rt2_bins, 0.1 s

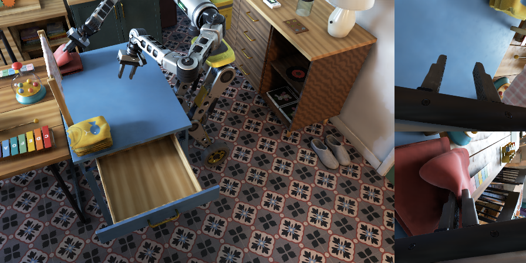R 682 -288 883, 83 -3 -56, 56 -2 83, 7. L 470 148 961, 42 -2 -91, 91 -3 42, 42. Base. Camera 680 1362 1949, -28 -59 -76, -90 43 0

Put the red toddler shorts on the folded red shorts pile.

0 125 128 125 128 130 127 246 128 128 128 128 128 128 157 128 128 128
